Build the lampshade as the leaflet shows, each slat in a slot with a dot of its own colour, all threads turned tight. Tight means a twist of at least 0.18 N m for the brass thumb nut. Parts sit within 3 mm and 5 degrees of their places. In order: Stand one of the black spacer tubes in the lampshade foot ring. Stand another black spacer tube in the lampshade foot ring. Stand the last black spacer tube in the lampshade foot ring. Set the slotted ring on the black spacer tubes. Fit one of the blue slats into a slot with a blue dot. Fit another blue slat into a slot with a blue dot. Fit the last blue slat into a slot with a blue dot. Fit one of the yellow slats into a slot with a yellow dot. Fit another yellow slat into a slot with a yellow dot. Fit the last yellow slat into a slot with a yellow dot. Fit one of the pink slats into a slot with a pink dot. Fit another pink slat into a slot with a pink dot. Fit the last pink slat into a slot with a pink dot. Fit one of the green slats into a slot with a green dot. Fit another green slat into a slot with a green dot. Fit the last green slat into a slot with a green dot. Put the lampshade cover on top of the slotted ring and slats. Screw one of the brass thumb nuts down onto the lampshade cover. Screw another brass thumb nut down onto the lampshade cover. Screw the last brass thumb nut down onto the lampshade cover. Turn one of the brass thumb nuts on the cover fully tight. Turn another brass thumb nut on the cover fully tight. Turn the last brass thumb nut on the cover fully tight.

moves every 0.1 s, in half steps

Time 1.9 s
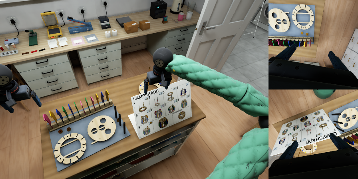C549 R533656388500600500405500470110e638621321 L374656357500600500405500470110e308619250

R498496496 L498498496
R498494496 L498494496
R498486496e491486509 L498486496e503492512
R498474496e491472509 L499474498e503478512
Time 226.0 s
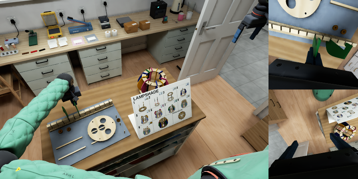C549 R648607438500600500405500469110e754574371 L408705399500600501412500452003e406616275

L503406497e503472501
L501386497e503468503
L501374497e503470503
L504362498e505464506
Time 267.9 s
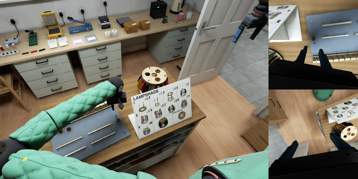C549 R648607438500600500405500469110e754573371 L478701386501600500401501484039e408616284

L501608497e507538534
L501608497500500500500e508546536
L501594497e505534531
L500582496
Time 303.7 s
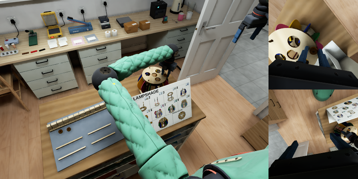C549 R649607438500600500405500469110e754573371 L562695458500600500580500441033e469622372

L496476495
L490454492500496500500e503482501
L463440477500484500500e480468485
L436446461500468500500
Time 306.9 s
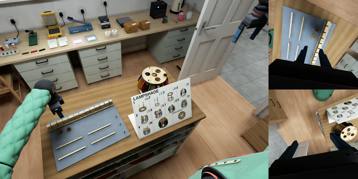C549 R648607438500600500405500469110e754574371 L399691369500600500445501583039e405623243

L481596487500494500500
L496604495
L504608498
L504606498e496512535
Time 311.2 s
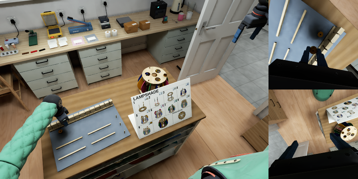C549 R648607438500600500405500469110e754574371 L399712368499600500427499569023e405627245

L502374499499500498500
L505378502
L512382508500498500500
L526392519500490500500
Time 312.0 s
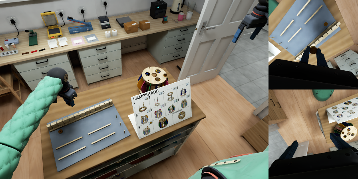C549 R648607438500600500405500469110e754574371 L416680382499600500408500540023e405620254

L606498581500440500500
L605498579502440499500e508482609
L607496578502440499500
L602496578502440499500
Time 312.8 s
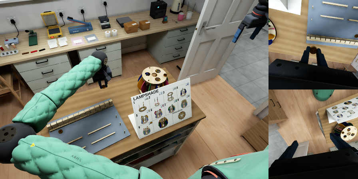C549 R648608438500600500405500469110e754574371 L458681416499600499410499457023e411614296

L601500577502440499500
L603494580502440499500
L600498577500442500500
L600498579502442499500e563494618
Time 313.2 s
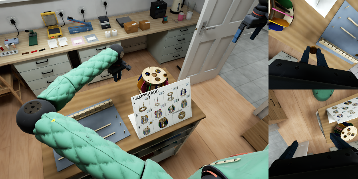C549 R649607438500600500405500469110e754574371 L480681433500600499435499424023e420613318

L600498579502440499500
L600496577503440501500
L601500577501440502500e579504609
L600498579502442499500e584502605
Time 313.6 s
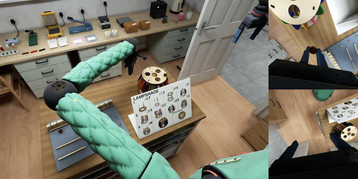C549 R649607438500600500405500469110e754574371 L501681450499600499473499404023e434611339

L598498578502442499500e588504600
L597498576502442499500e593508596
L600498577503440501500e602510596
L596498575503442501500e606510592
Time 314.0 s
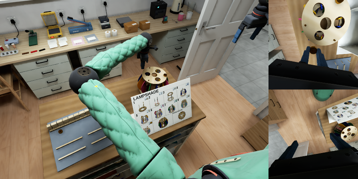C549 R649608438500600500405500469110e754574371 L521682467499600499515500401023e451610358

L583498565502450499500e598510578
L568498552502458499500
L542502534502472499500
L524504518502486499500
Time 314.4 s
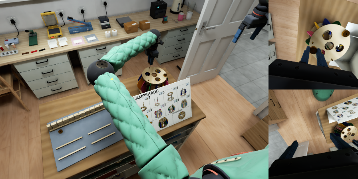C549 R649608439500600500405500469110e754573371 L534683477500600500540500408023e466611369

L507504506502494499500
hold
hold
hold
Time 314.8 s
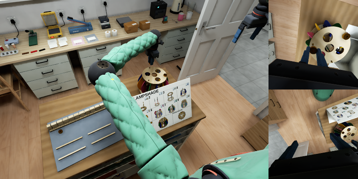C549 R648607438500600500405500469110e754573371 L535683478500600500541500409023e467612370

hold
hold
hold
L496496495
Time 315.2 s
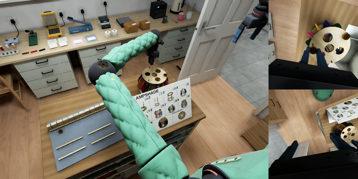C549 R649607438500600500405500469110e754574371 L535683478500600500541500409023e467612370

hold
L496496495
hold
hold
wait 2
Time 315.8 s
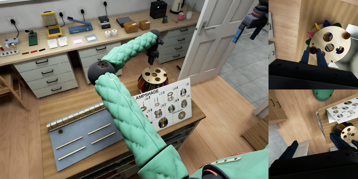C549 R649607438500600500405500469110e754574371 L534683477500600500541500409023e467612370

hold
L499504498500488500500
L499512498500476500500
L499520498500468500500
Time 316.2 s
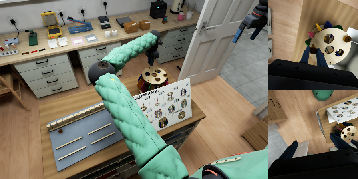C549 R649607438500600500405500469110e754574371 L534685478500600500551500414023e467612370

L497522499500468500500e519516513
L498526496500478500500
L498524496
L500524496
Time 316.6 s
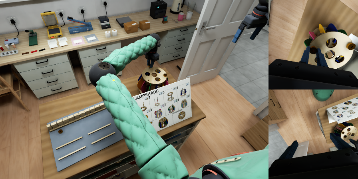C549 R649607438500600500405500469110e754574371 L534691478500600500561500421023e468614370

L499516498
L498512496
L498510496
hold
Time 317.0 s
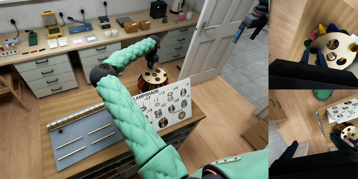C549 R649607438500600500405500469110e754573371 L534694478500600500561500421023e468616371

hold
hold
L498502496500544500500
L498502496500588500500e517516512
L498502496500610500500
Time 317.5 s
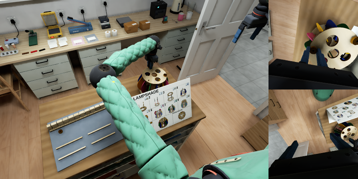C549 R649607438500600500405500469110e754573371 L534694478500600500536500407023e468617371

L500502496500616500500
L500502496500614500500e513522509
L500502496500616500500
L500502496498614501500e518516511
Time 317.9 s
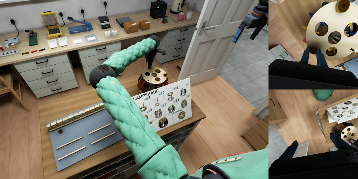C549 R649607438500600500405500469110e754573371 L534694478500600500458500409023e467619371

L499500494498616501500
L499500494497614499500e516522510
L499500494497614499500
L500500496500614500500e516518510
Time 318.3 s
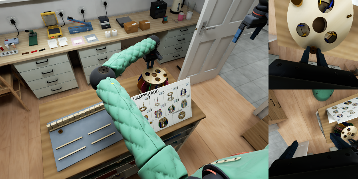C549 R649607438500600500405500469110e754573371 L534694478500600500405500469023e467620370

L498500496500614500500
L497500495500614500500e517516512
L497500495500614500500
L497500495498612501500e519514513
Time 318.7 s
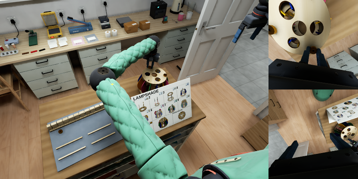C549 R649607438500600500405500469110e754573371 L534694478500600500411500546023e467622370

L497500495498616501500
L498500496500614500500e519512513
L498500496500614500500
L498500496500616500500e516518510
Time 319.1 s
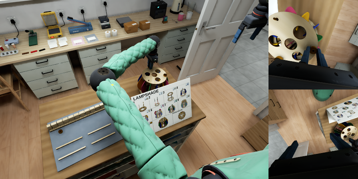C549 R649608438500600500405500469110e754575371 L535694478500600500471500596023e467622370

L497500497500616500500
L497500497500614500500e515510509
L497500497500612500500
L497500497500612500500e516514510
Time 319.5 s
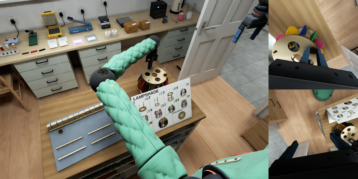C549 R649607438500600500405500469110e754574371 L535694478500600500550500587023e467623370

L497500497500614500500
L497500499500614500500e517514512
L497500499500614500500
L497500499500614500500e517510512
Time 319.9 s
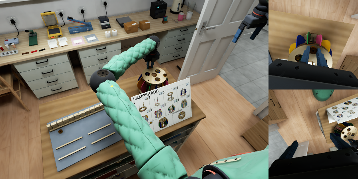C549 R649607438500600500405500469110e754573371 L534694478500600500597500523023e467625370

L499500498500612500500
L499500498500592500510
L499500498500552500500
L498500496500516500500e516504510
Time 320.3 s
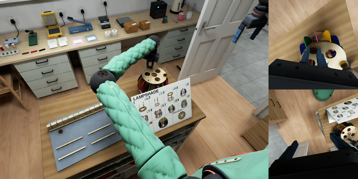C549 R649607438500600500405500469110e754574371 L534694478500600500593500463024e467625370

hold
hold
L500494496
hold
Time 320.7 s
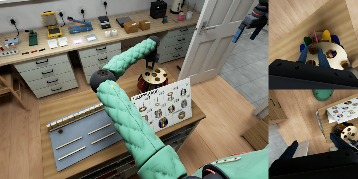C549 R649607438500600500405500469110e754574371 L534694478500600500592500462033e467625370

hold
hold
L499498498500454500500
L499498498500410500500e519510513
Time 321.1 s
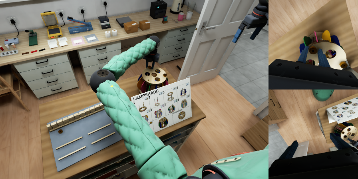C549 R649607438500600500405500469110e754573371 L534694478500600500596500473033e467625370

L498496496500390500500
L498496496500388500500e516506510
L498498496500386500500
L499496498500388500500e516504510
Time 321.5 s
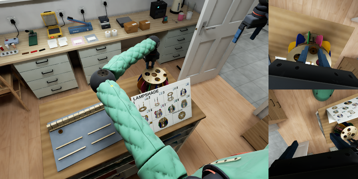C549 R649607438500600500405500469110e754573371 L534694478500600499587500549033e467624370

L499496498500386500500
L499496498500388500500e516504510
L498498496500388500500
Re489498510 L498496496500388500500e516502510
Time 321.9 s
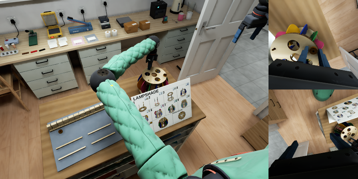C549 R649607438500600500405500469110e754573371 L534694478501600499534500594033e467624370

L498498496500386500500
L499496498500388500500e518500511
L499496498500386500500
L499496498500388500500
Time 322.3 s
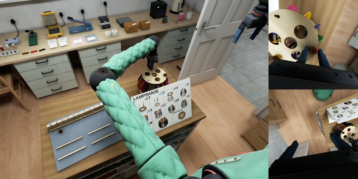C549 R649607438500600500405500469110e754573371 L534694478501600500448500585033e467622370

L500498496499386498500e516508510
L498496496499388498500
L498496496500386500500e519498513
L498498496500386500500
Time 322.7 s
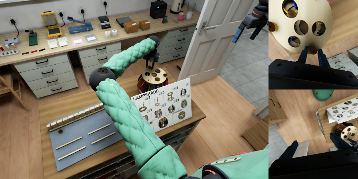C549 R649607438500600500405500469110e754573371 L534694478501600500402501521033e467621370

L499496498500388500500
L499496498500386500500e518504511
L499496498500384500500
L499496498500386500500e518500509
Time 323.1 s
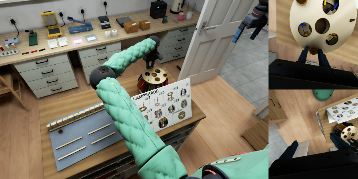C549 R649607438500600500405500469110e754573371 L535694478500600501417500444033e467620370

L498498496499388498500
L498496496500388500500e518500511
L498498496500386500500
L501496497500386500500e522500514
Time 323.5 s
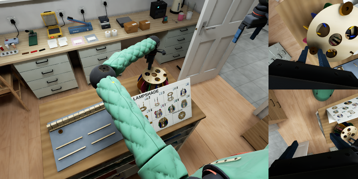C549 R649607438500600500405500469110e754573371 L534694478500600500483500401033e468618371

L500498496500386500500
L498496496500386500500e518502511
L498496496500406500479
L499496498500448500500
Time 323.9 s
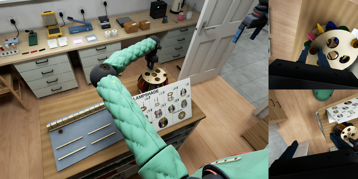C549 R649607438500600500405500469110e754573371 L534694478500600500555500417033e468616371

hold
hold
L498496496500520500500
L498496496502562499500e513512509
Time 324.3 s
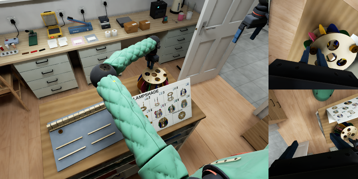C549 R649607438500600500405500469110e754573371 L535694478500600500558500418024e468617371

L498496496502598499500
L499496498500612500500e516518510
L499496498500614500500
L499496498502614499500e513518509
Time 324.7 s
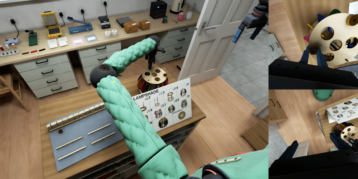C549 R649607438500600500405500469110e754573371 L535694478500600500488500401024e468618371

L498496496502612499500
L498496496500614500500e516518510
L498496496500614500500
L498496496502612499500e517514512
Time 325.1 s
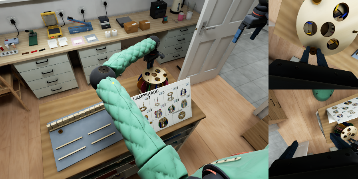C549 R649608438500600500405500469110e754573371 L535694478500600500420500440024e467620371

L499498498502614499500
L499498498502614499500
L501496497500614500500e515520509
L500496496500612500500
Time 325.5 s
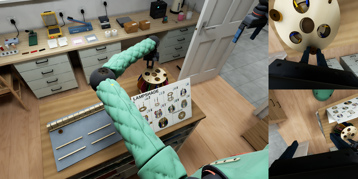C549 R649607438500600500405500469110e754574371 L535694478501600500401501517023e467622370

L500498496502612499500e517514512
L497498495502612499500
L498498496500612500500e518516511
L498498496500614500500
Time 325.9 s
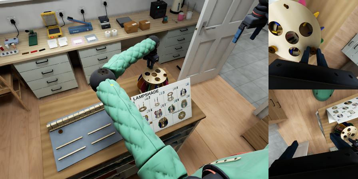C549 R649607438500600500405500469110e754573371 L535695478501600500443501582023e467623370

L500498496500614500500e518512509
L500498496500614500500
L500498496502612499500e515514509
L498498496502614499500
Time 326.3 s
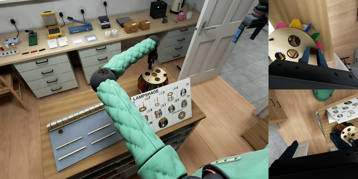C549 R649608438500600500405500469110e754573371 L535695478501600499520500598023e467624371

L497498495500614500500e516514510
L497498495500612500500
L498498496500614500500e516510510
L498498496500614500500
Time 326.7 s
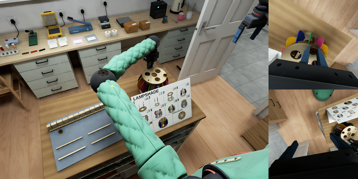C549 R649607438500600500405500469110e754573371 L535695478500600499584500554023e467625371

L498498496502614499500e514508511
L498498496502614499500
L498498496500610500510
L498498496500576500500e515510509
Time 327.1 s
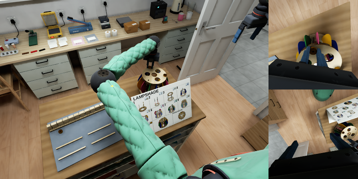C549 R649607438500600500405500469110e754573371 L535695478500600499597500476023e467625371

hold
L498498496500508500500
L498496496
hold
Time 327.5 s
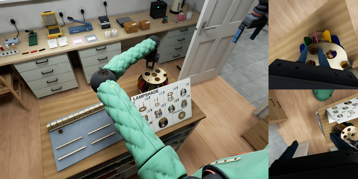C549 R649607438500600500405500469110e754573371 L534695478500600499592500462033e467625371

hold
L498496496502454499500
L498496496502410499500
L498496496500386500500e517506512
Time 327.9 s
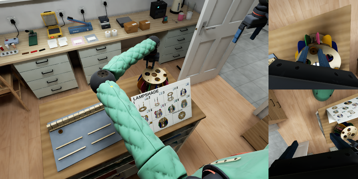C549 R649607438500600500405500469110e754573371 L534695478500600500600500501033e467625370

L501496497499386498500
L501496497499386498500e517504512
L498498496500388500500
L499496498500390500500e517506512
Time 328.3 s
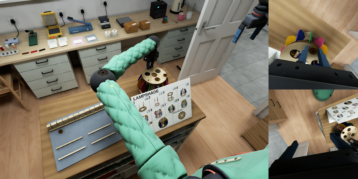C549 R649607438500600500405500469110e754573371 L535695478501600500568500573033e467624370

L498498496500386500500
Re488498512 L498496496500388500500e518504511
L498496496500388500500
L499494498500388500500e518500511
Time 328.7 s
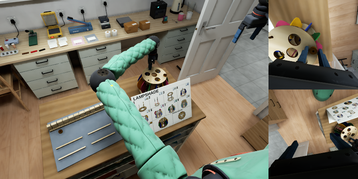C549 R649607438500600500405500469110e754573371 L535695478501600500494500600033e467624370

L499496498499388498500
L499496498499388498500e519504513
L498498496500388500500
L498496496500386500500e515502509
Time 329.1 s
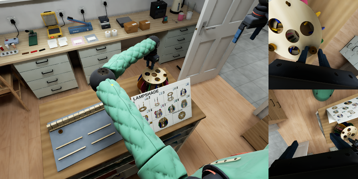C549 R649608438500600500405500469110e754573371 L535694478501600501424500565033e467622370

L498496496500388500500
L498496496499388498500e519502513
L498498496499388498500
L498496496500386500500
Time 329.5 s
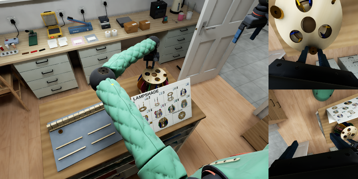C549 R649608438500600500405500469110e754574371 L535695478501600501400501491033e467621370

L499494498500386500500e519504513
L499496498500386500500
L498496496500388500500e518500511
L498498496500388500500
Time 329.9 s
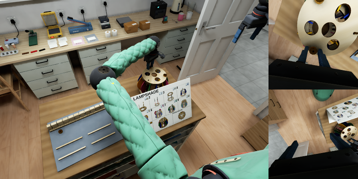C549 R649608438500600500405500469110e754573371 L535694478500600501437500422033e467620371

L499496498500384500500e518502509
Re491502513 L498498496500386500500
L498496496500388500500e518500509
L498498496500386500500
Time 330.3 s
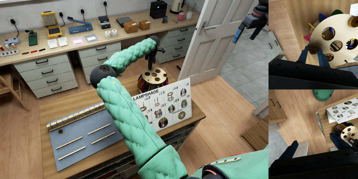C549 R649608438500600500405500469110e754574371 L534694478499600500513500401033e468618371

L501494497502386499500e519502513
L500498496500408500479
L498496496500448500500
hold
